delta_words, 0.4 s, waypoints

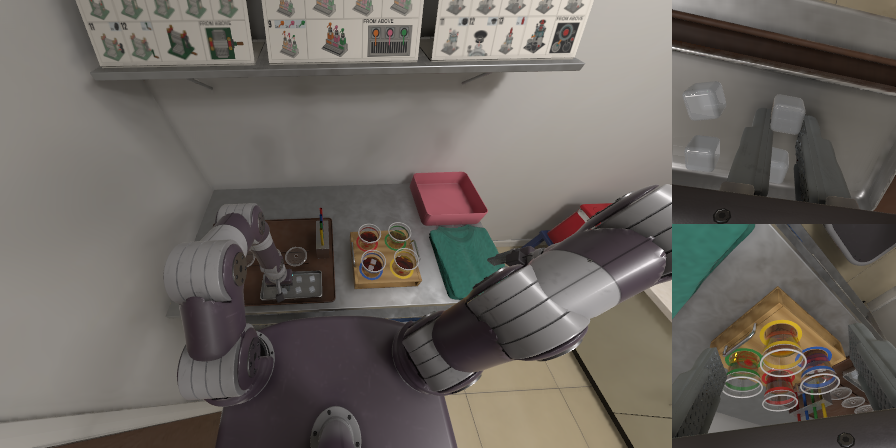R 457 620 265, -32 93 17, -49 -1 -87, 94. L -213 896 331, 0 100 0, -100 0 -7, 21. Base. Camera 927, 0 81 59, 100 0 0

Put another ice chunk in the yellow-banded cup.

R right 0 L right 1 up 7 close 4 B500500500
